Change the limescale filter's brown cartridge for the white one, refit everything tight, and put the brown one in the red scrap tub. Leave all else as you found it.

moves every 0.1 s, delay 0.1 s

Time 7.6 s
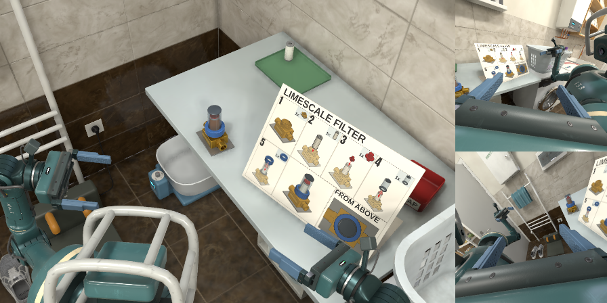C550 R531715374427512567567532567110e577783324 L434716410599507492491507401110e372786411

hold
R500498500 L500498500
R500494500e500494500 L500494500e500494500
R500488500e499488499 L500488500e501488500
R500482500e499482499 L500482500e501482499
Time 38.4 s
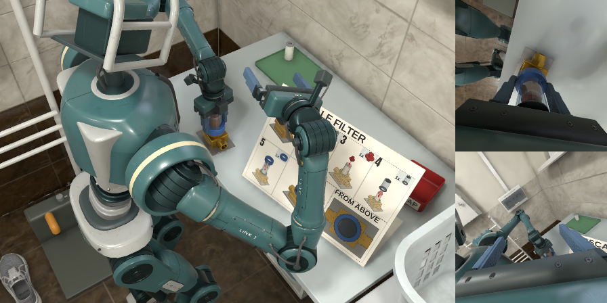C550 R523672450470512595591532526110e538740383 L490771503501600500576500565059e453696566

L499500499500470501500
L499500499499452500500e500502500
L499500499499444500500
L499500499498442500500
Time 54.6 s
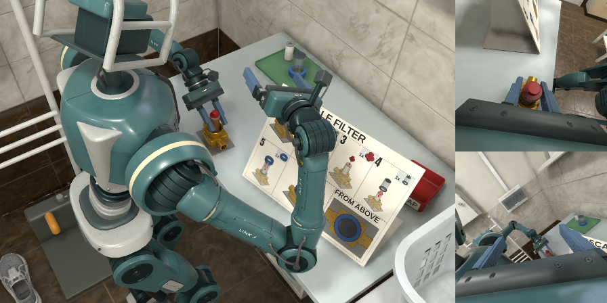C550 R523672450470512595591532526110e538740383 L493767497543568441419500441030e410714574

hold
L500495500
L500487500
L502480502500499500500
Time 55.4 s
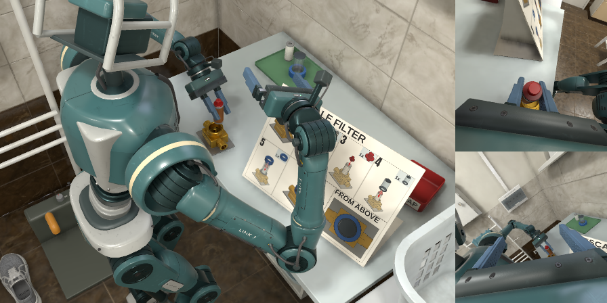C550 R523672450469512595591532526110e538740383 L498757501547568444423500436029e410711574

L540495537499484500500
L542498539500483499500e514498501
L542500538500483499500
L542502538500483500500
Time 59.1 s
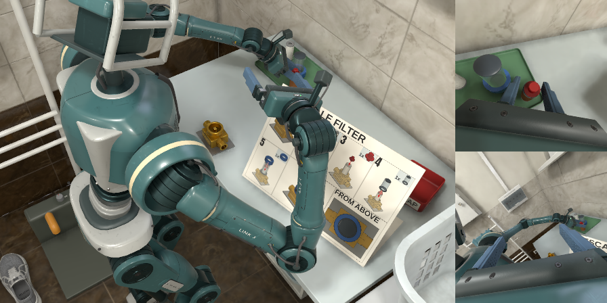C550 R523672450469512595591532526110e538740383 L559771559574568499499500400044e445719567

L496487499
L498494500
hold
hold
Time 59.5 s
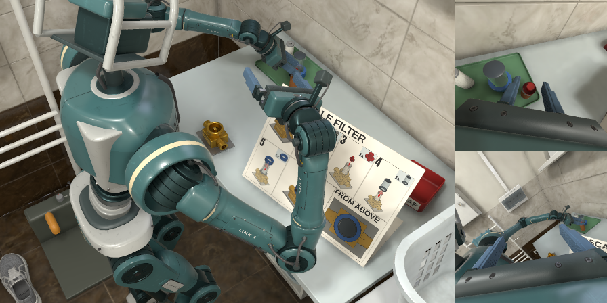C550 R523672450469512595591532526110e538740383 L557764559573568499499500400044e443717569

hold
hold
L500500500500500500464
hold
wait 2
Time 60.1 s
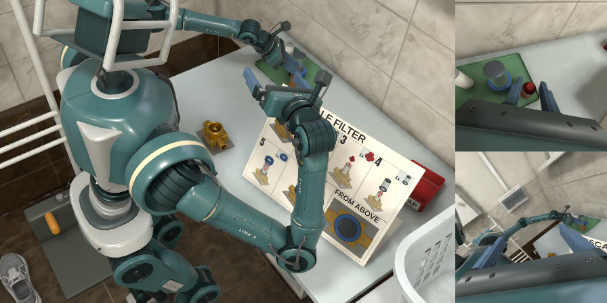C550 R523672450469512595591532526110e538740383 L557764559573568499499499400029e443717569

hold
hold
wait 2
L500497500
L500489500
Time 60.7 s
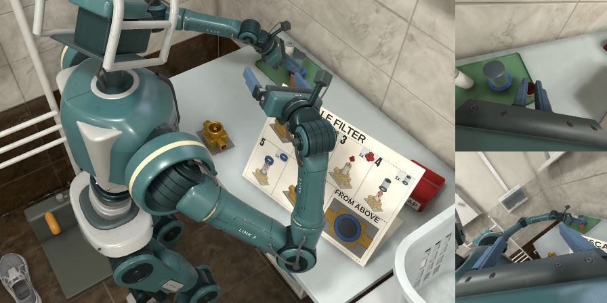C550 R523672450469512595591532526110e538740383 L557764559573568499499499400015e443717569

L500480504
L500473515
L499471529
L499476543
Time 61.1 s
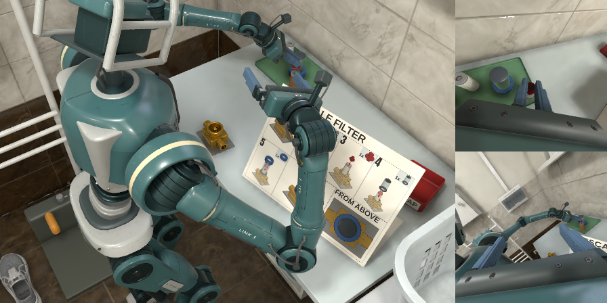C550 R523672450469512595591532526110e538740383 L558757562573568499499500400015e442714569

L499487548
L500504545
L500516535
L500519521
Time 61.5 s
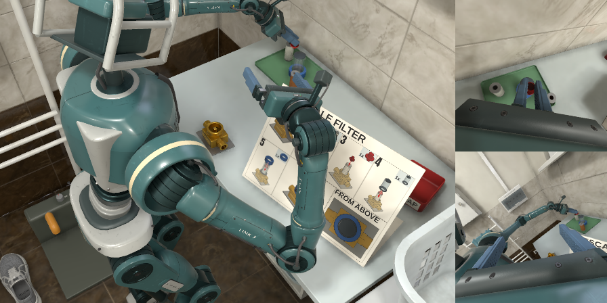C550 R523672450470512595591532526110e538740383 L557752580573568499499499400015e443712570

L500515510
L500507504
hold
hold
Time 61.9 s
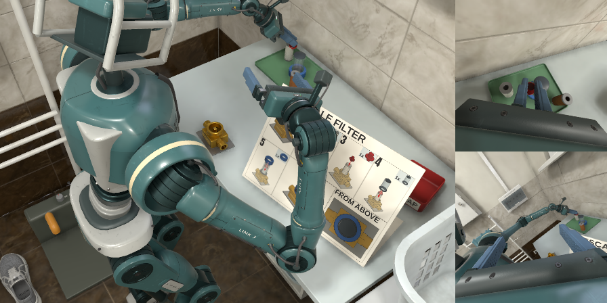C550 R523672450470512595591532526110e538740383 L557758586573568499499500400015e444715569

L500501500
hold
hold
hold
L500500507
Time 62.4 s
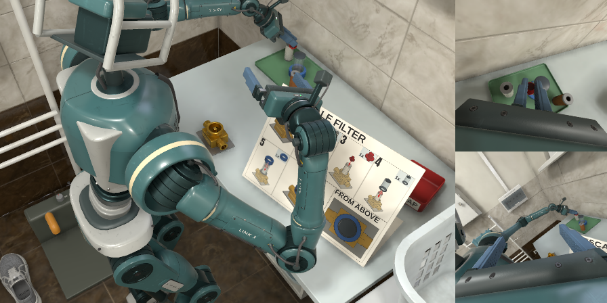C550 R523672450470512595591532526110e538740383 L557758587573568499500500400015e444715569

L499500514
L499501520
L499502522
L500504521
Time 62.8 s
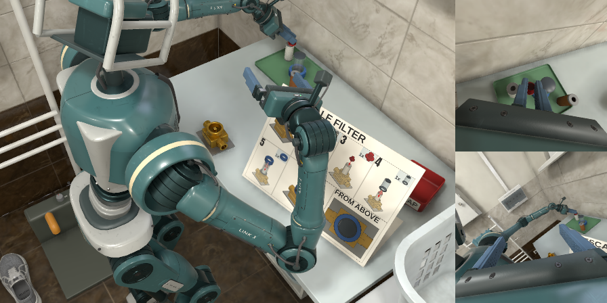C550 R523672450470512595591532526110e538740383 L557758592573568499500500400015e446715568

L500507518
L500508511
L500508505
L500508501
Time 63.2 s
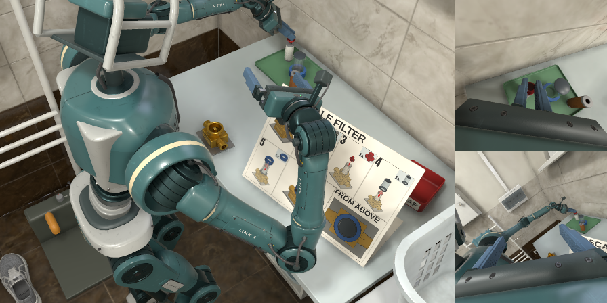C550 R523672450470512595591532525110e538740383 L557761599573568499499500400015e450716566

L500507500
L500507500
L500506500
L500504500
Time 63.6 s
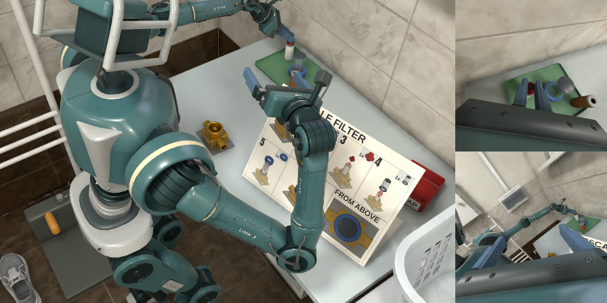C550 R523672450470512595591532526110e538740383 L557764599573568500499500400015e450718565

hold
hold
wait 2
L500501500500500500532
hold
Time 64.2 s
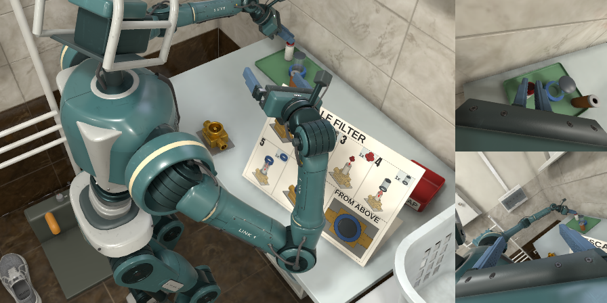C550 R522672450470512595591532526110e538740383 L557764599573568500500500400015e451718565

hold
hold
hold
hold
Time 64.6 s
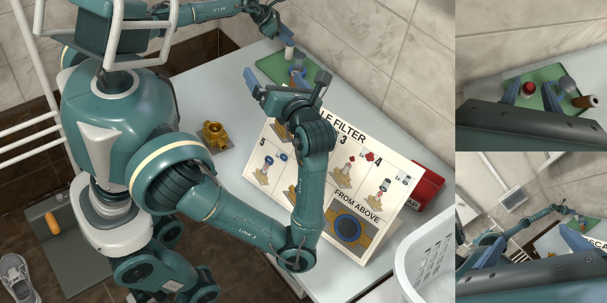C550 R523672450469512595591532526110e538740383 L557765599573568500500500400046e450718565

L502504500
L504511500
L506518499
L508522500
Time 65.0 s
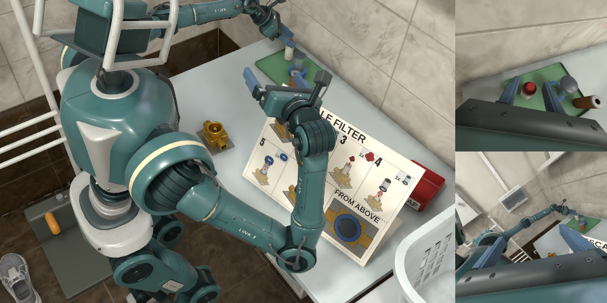C550 R522672450469512595591532526110e538740383 L558767599573568500500500400047e452719564

L508522500
L506518500
L503512500
hold
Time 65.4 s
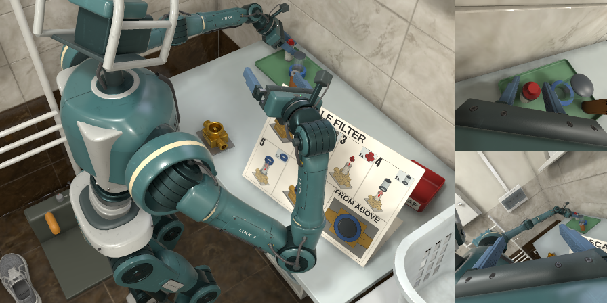C550 R523672450470512595591532525110e538740383 L561775599573568500499500400047e460722558

L501501500
hold
hold
hold
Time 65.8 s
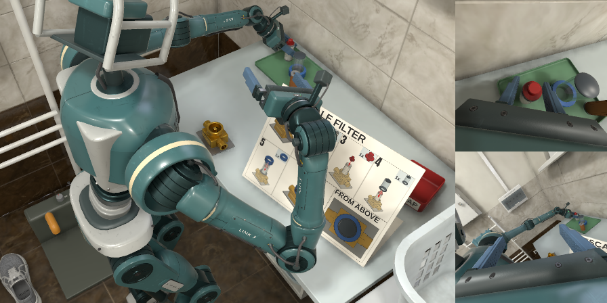C550 R523672450470512595591532526110e538740383 L561777599573568500500500400047e461722557

L500500500500500500473
hold
hold
hold
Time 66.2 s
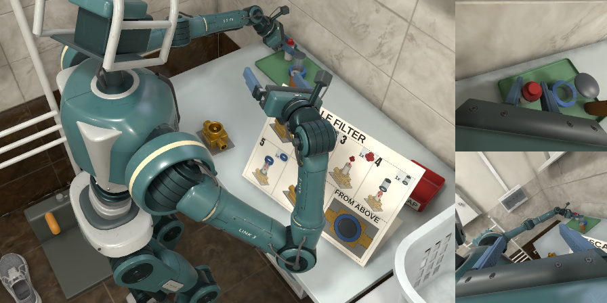C550 R523672450470512595591532526110e538740383 L561777599573568500500500400030e461722557

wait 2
L500498500
L500490500
L499481499
L498471497500501500500
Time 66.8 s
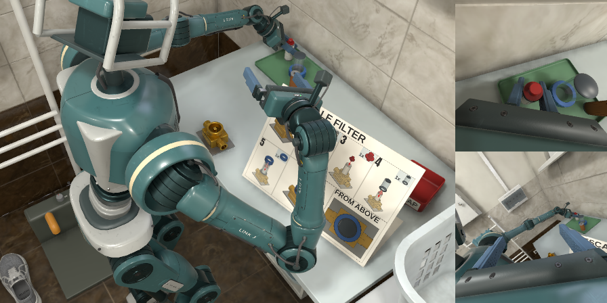C550 R523672450469512595591532526110e538740383 L561775599573568500500500400029e460722558

L495465492500503500500
L487464480500507500500
L478466468500510500500
L472474459500512500500
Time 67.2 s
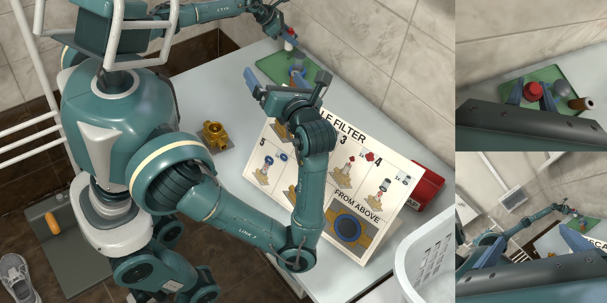C550 R523672450469512595591532526110e538740383 L559762595573568497495500400029e451717565

L470481454500514500500
L470488451499515501500e464493511
L469491451499515501500
L469494451500515500500
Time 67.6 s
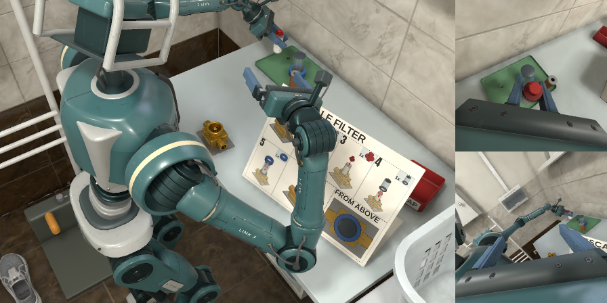C550 R523672450469512594591532526110e538740383 L546753577571568483477500403029e433714572

L468496451500515500500
L468498451500515500500
L468500451500515500500
L469502451500514500500
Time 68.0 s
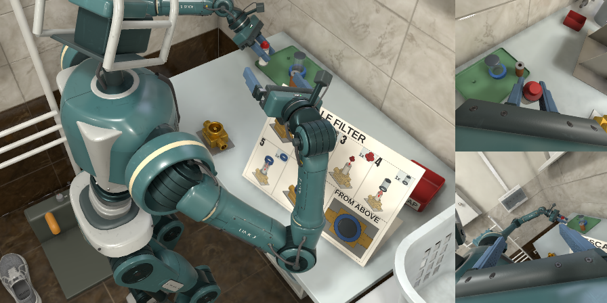C550 R523672450469512594591532526110e538740383 L533751556566568469457500410029e421713574

L469503451499514500500
L468504452499514500500
L468505452500514500500
L468506452500513501500e489497500
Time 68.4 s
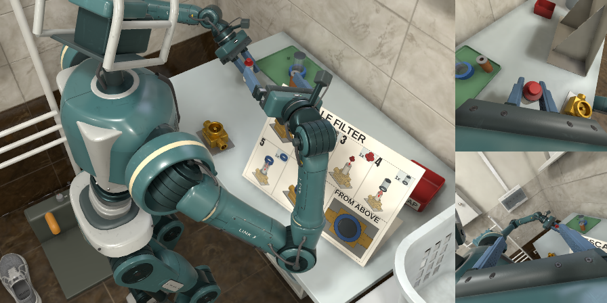C550 R523672450469512595591532526110e538740383 L519752535559568456440500420029e412713574

L468508452500513501500
L469510454500512500500
L469511454500511500500
L472512458500509500500
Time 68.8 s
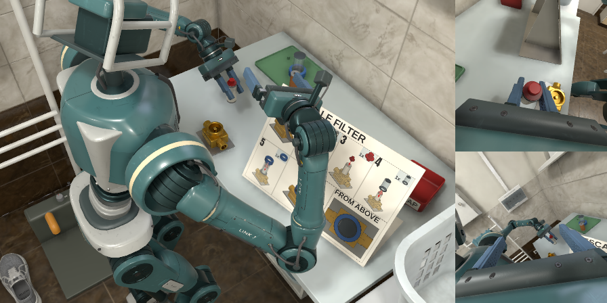C550 R523672450469512595591532526110e538740383 L505755515550568446427500432029e408712574

L476512464500507500500
L482511473
L488508482500502500500
L495504492
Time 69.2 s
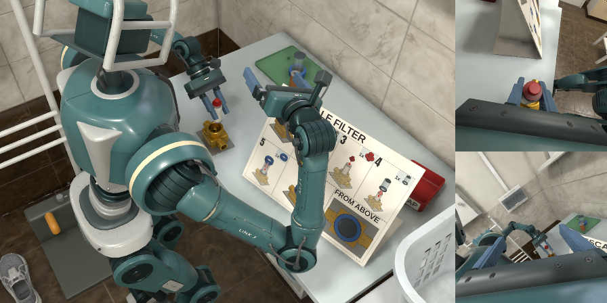C550 R523672450469512595591532526110e538740383 L494759500544568442420500440029e407715573

hold
L500501500
hold
L500500500
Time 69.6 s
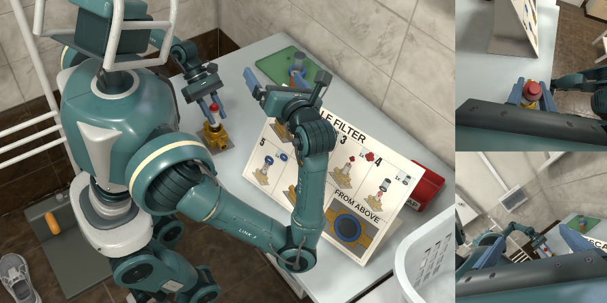C550 R523672450470512595591532526110e538740383 L493760498544568441420500440029e407716573

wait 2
L500501500
L500503500
L500505500
L500506500
L500506500
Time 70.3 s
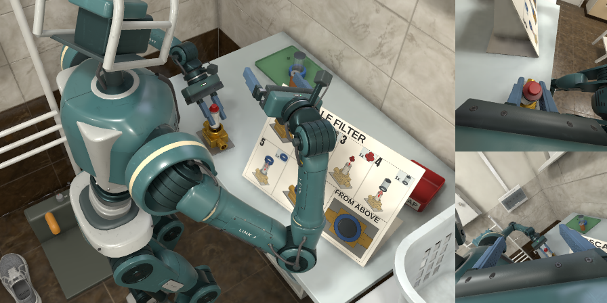C550 R523672450469512595591532526110e538740383 L493761498544568441420500440029e408716573

L500506500
L500506500
L500506500
L500500500
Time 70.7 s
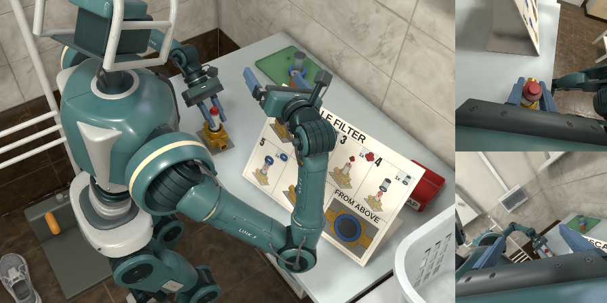C550 R522672450469512595591532526110e538740383 L493763498544568441420500441029e408717573

hold
hold
hold
hold
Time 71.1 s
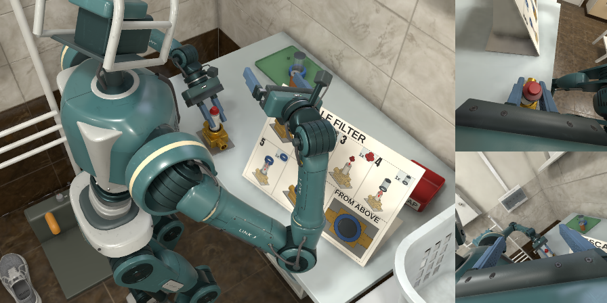C550 R523672450469512595591532526110e538740383 L493763498544568441420500440029e408717573

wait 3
L500501501
L500502501
L500503501
hold
hold
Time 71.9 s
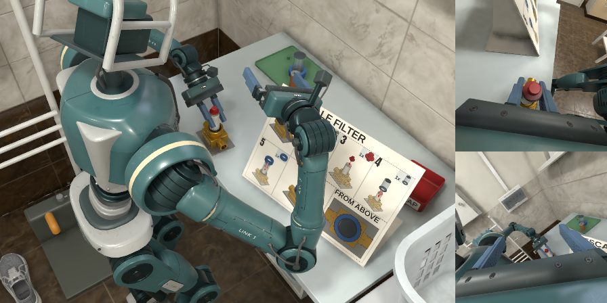C550 R522672450470512595591532526110e538740383 L493763498544567441420500441029e407717573

L500503500
L499503500
L499502501
L500502502
hold
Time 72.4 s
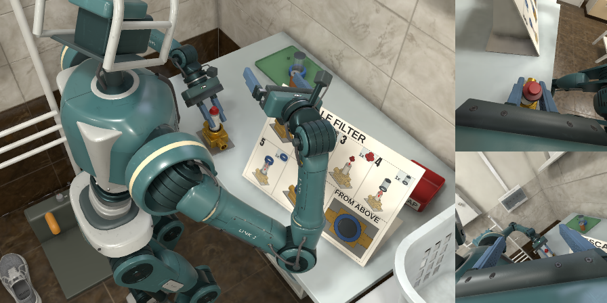C550 R523672450470512595591532526110e538740383 L493763498544567441420500441029e407717573

L501503501
L501502500
hold
L501502499
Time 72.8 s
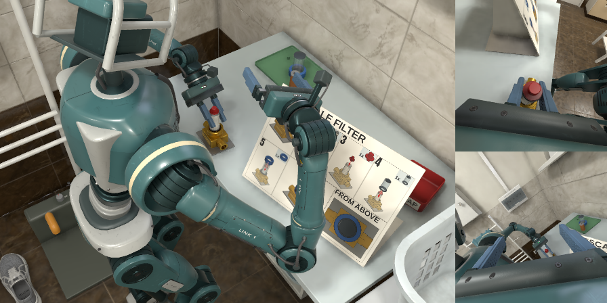C550 R522672450469512595591532526110e538740383 L493764498544568441420500440029e408717573

hold
L500502498
L499501500
L499501501
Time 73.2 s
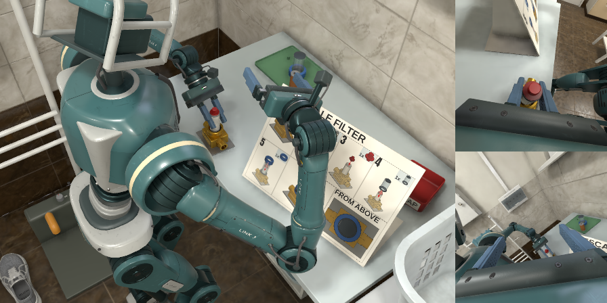C550 R523672450469512595591532526110e538740383 L493764497544568441420500440029e408717573

L500501502
L500502501
L500502501
L500502501500500500500
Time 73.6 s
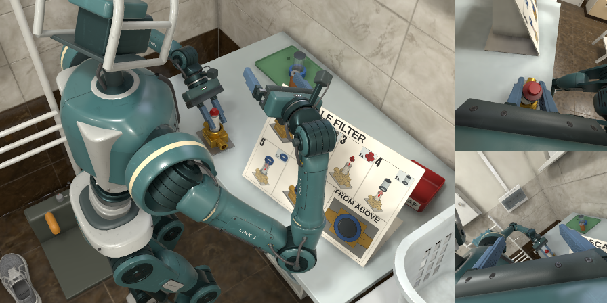C550 R523672450470512595591532526110e538740383 L493765497544568441420500440029e408718573

L500502500
L500503500
L500502500499500500500
L500502500
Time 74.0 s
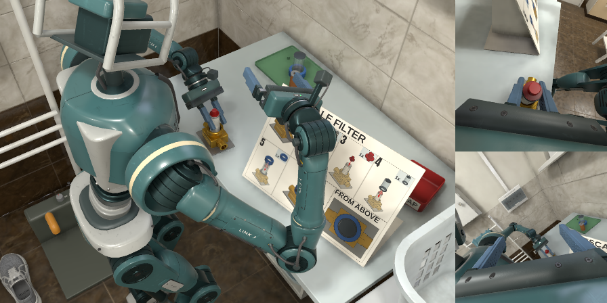C550 R523672450470512595591532526110e538740383 L493766497544567441420500441029e408718573

L500502500
L500502500
L500502500
L500503500
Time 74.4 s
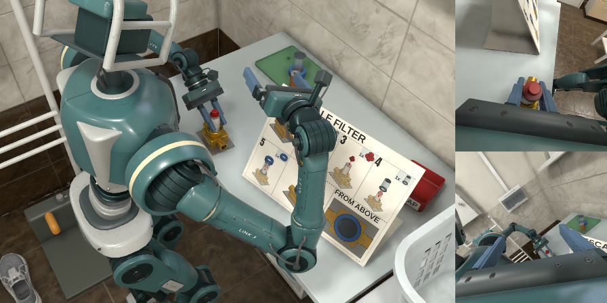C550 R523672450470512595591532526110e538740383 L493767497544567440420499440029e408718573

L500503500
L500503500
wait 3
L500503500500500501500
hold
L499502500
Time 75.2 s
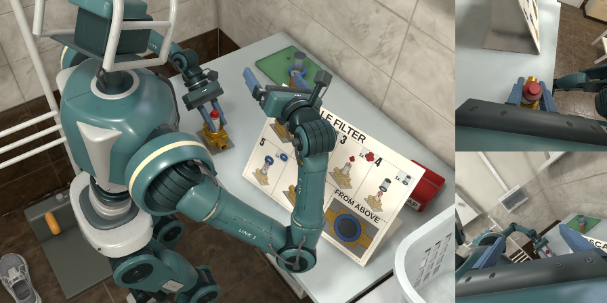C550 R522672450469512595591532526110e538740383 L493767497544567440420499441029e408719573

L500500500
hold
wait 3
L500500500500500500535
hold
